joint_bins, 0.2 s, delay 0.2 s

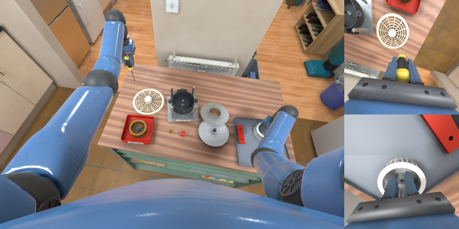R joints 42 24 61 0 -85 0, 445 -548 23, 0 0 -100, 67 74 0, 21. L joints 0 62 38 0 -100 -1, 738 214 290, 0 0 -100, 1 100 0, 27. Torso joints 845. Base. Head -1 61. Camera 96 -1 873, 49 -1 -87, -2 -100 0

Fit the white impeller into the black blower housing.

119 121 158 128 105 126 43 128 128 127 128 128 128 1 128 128 128 128 128 128
